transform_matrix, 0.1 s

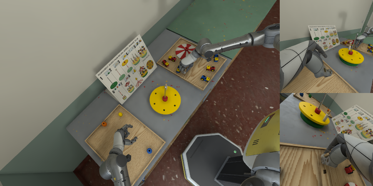R 607 -279 39, 3 4 -100, 50 87 5, 7, tips 16 32 134, 17 63 136, 7 47 80, -11 43 71. L 568 313 173, -15 -64 -75, -89 41 -18, 31, tips 13 -18 134, 17 -84 135, 7 -47 80, -11 -44 71. Base. Camera 340 355 1013, 38 -27 -89, -75 -65 -13
right matrix: -0.867 0.498 0.026 0.607 0.498 0.866 0.044 -0.279 -0.001 0.051 -0.999 0.039; gripper: 0.007; thumb: 0.016 0.032 0.134; index: 0.017 0.063 0.136; middle: 0.007 0.047 0.080; ring: -0.011 0.043 0.071
left matrix: -0.424 -0.894 -0.148 0.568 -0.648 0.413 -0.640 0.313 0.633 -0.176 -0.754 0.173; gripper: 0.031; thumb: 0.013 -0.018 0.134; index: 0.017 -0.084 0.135; middle: 0.007 -0.047 0.080; ring: -0.011 -0.044 0.071
base: 0.000 0.000 0.000

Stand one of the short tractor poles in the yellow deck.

right matrix: -0.867 0.498 0.025 0.607 0.498 0.866 0.043 -0.280 0.000 0.050 -0.999 0.038; gripper: 0.000; thumb: 0.017 0.047 0.130; index: 0.019 0.049 0.131; middle: 0.007 0.047 0.076; ring: -0.011 0.043 0.068
left gripper: 0.032; thumb: 0.014 -0.018 0.134; index: 0.017 -0.084 0.136
